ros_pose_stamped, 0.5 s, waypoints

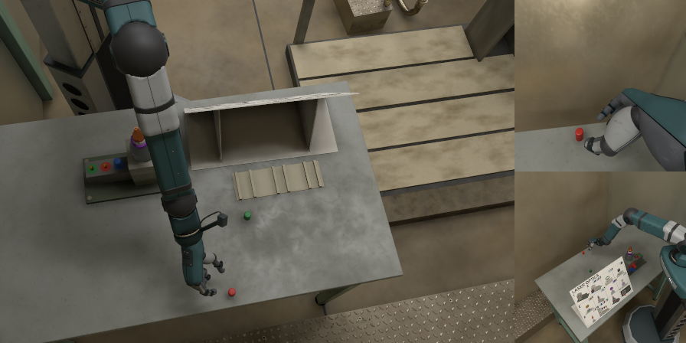R 531 -506 78, 57 4 -82, 5 -100 -2, 23, tips 15 20 124, 15 73 125, 6 43 74. Base. Camera 605 -679 1296, -7 36 -93, 93 37 8
pose: {position: {x: 0.5313, y: -0.5061, z: 0.0776}, orientation: {x: -0.955, y: -0.019, z: -0.297, w: 0.014}}
gripper: {position: 0.0233}
thumb: {thumb_x: 0.0148, thumb_y: 0.0202, thumb_z: 0.1245}
index: {index_x: 0.0151, index_y: 0.0734, index_z: 0.1253}
middle: {middle_x: 0.0064, middle_y: 0.0435, middle_z: 0.0741}
base: {forward: 0.0000, left: 0.0000, turn_left: 0.000}

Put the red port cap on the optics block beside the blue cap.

pose: {position: {x: 0.5724, y: -0.5109, z: 0.0213}, orientation: {x: -0.953, y: -0.041, z: -0.301, w: 0.011}}
gripper: {position: 0.0228}
thumb: {thumb_x: 0.0147, thumb_y: 0.0200, thumb_z: 0.1245}
index: {index_x: 0.0151, index_y: 0.0735, index_z: 0.1253}
middle: {middle_x: 0.0064, middle_y: 0.0431, middle_z: 0.0742}
